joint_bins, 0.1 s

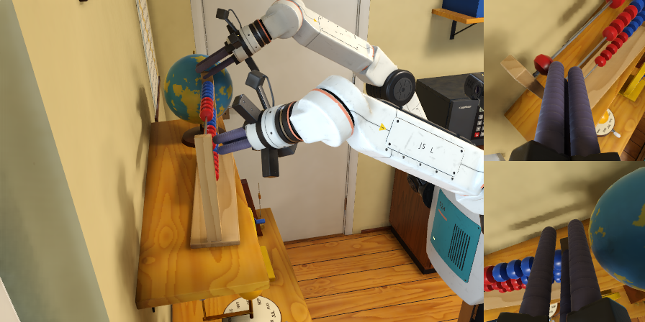R joints 158 0 15 37 137 72 146, 771 -201 688, 88 -8 -47, 15 -89 44, 18. L joints 150 15 31 36 30 -79 -15, 761 152 651, 63 -64 -44, -71 -70 -1, 8. Torso joints 648. Camera 811 862 1002, -10 -87 -48, -99 15 -6

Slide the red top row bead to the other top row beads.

128 128 128 128 128 128 128 21 131 125 128 134 127 135 129 0 128
